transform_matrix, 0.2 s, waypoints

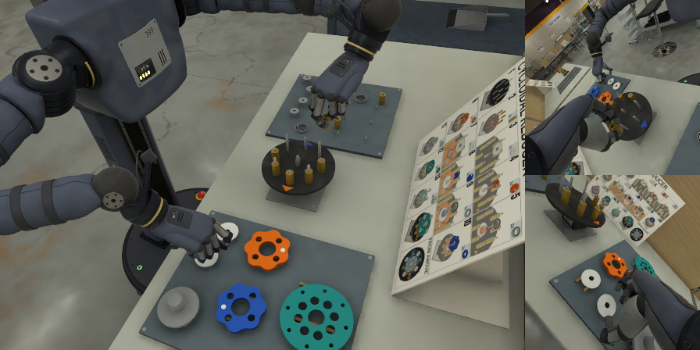R 449 -286 32, 0 0 -100, 90 43 0, 32, tips 15 15 108, 16 79 109, 6 43 75, -10 40 66, -22 39 60. L 559 39 157, -3 -4 -100, 32 95 -5, 6, tips 16 -37 124, 24 -58 125, 7 -58 125, -10 -42 56, -22 -42 51. Base. Camera 830 -571 707, -41 55 -73, 85 51 -9
right matrix: -0.426 0.905 0.002 0.449 0.905 0.426 0.000 -0.286 -0.001 0.001 -1.000 0.032; gripper: 0.032; thumb: 0.015 0.015 0.108; index: 0.016 0.079 0.109; middle: 0.006 0.043 0.075; ring: -0.010 0.040 0.066; little: -0.022 0.039 0.060
left matrix: -0.947 0.319 -0.030 0.559 0.320 0.947 -0.042 0.039 0.015 -0.049 -0.999 0.157; gripper: 0.006; thumb: 0.016 -0.037 0.124; index: 0.024 -0.058 0.125; middle: 0.007 -0.058 0.125; ring: -0.010 -0.042 0.056; little: -0.022 -0.042 0.051
base: 0.000 0.000 0.000

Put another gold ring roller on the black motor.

right matrix: -0.423 0.906 0.003 0.449 0.906 0.423 0.001 -0.286 0.000 0.003 -1.000 0.033; gripper: 0.031; thumb: 0.015 0.014 0.108; middle: 0.006 0.044 0.075; ring: -0.010 0.041 0.066; little: -0.021 0.039 0.060
left matrix: -0.947 0.319 -0.029 0.555 0.320 0.946 -0.046 0.016 0.013 -0.053 -0.999 0.150; gripper: 0.000; thumb: 0.016 -0.055 0.117; index: 0.022 -0.050 0.122; middle: 0.006 -0.049 0.120; ring: -0.010 -0.041 0.057; little: -0.021 -0.041 0.052
